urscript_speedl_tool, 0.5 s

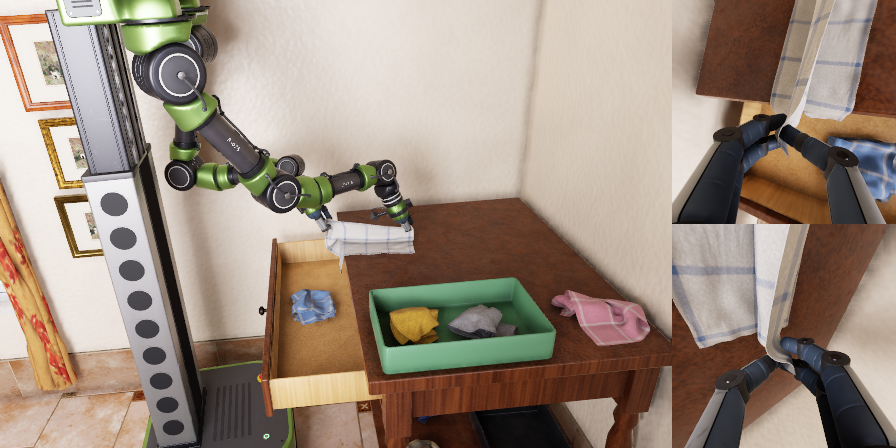R 188 710 1450, 33 73 59, -22 -55 81, 0, tips 0 -3 145, 12 5 147, -12 0 146. L -63 709 1457, 40 83 38, 14 35 -93, 0, tips 0 3 141, 12 -4 144, -12 -4 143. Base. Camera 1542, -2 43 90, 100 5 0

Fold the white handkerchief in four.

speedl(in_tool([0.007, -0.006, 0.013, -0.01, 0.01, 0.01]), a=5) # right
rq_move(255) # right
set_thumb([0.000, 0.000, 0.000]) # right
set_index([0.000, 0.000, 0.000]) # right
set_middle([0.000, 0.000, 0.000]) # right
speedl(in_tool([-0.007, 0.006, 0.012, 0.00, 0.00, 0.00]), a=5) # left
rq_move(255) # left
set_thumb([0.000, 0.000, 0.000]) # left
set_index([0.000, 0.000, 0.000]) # left
set_middle([0.000, 0.000, 0.000]) # left
set_base([0.000, 0.000, 0.000])
